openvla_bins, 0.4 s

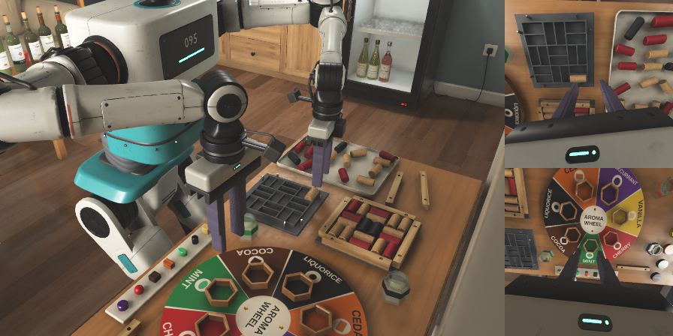R -41 117 737, 1 84 55, -59 45 -67, 40. L 172 18 1072, 1 84 55, 41 -51 76, 52. Base. Camera 668, -1 -84 -55

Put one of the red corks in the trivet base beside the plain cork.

128 128 128 128 128 128 79 173 108 165 127 72 91 104 128 128 128
